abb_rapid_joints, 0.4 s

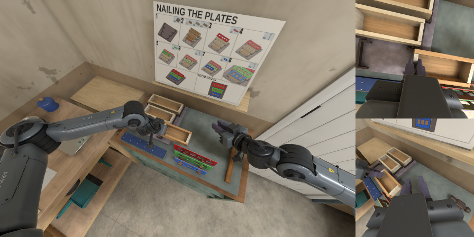R joints 79 65 -93 130 -21 -32 95, 523 -132 238, 72 48 -50, 55 -83 0, 22. L joints 78 41 -89 108 -66 -30 133, 534 136 114, 43 -14 -89, -28 -96 1, 10. Torso joints 389. Base. Head 8 58. Camera 228 10 728, 53 7 -85, 14 -99 0
T_ROB_R: MoveAbsJ [79.2,65.1,-93.1,130.3,-21.2,-32.5,95.0], vmax, fine, tool0;
T_ROB_R: g_MoveTo 21.5;
T_ROB_L: MoveAbsJ [77.7,41.0,-88.5,108.4,-66.2,-30.4,133.3], vmax, fine, tool0;
T_ROB_L: g_MoveTo 10.3;
Set_torso [389.0];
Set_base [0.0,0.0,0.0];
Set_head [8.0,57.9];

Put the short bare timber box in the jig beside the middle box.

T_ROB_R: MoveAbsJ [79.2,65.1,-93.1,130.2,-21.2,-32.5,94.9], vmax, fine, tool0;
T_ROB_L: MoveAbsJ [77.1,55.4,-89.4,106.5,-53.9,-23.4,116.1], vmax, fine, tool0;
T_ROB_L: g_MoveTo 0.0;
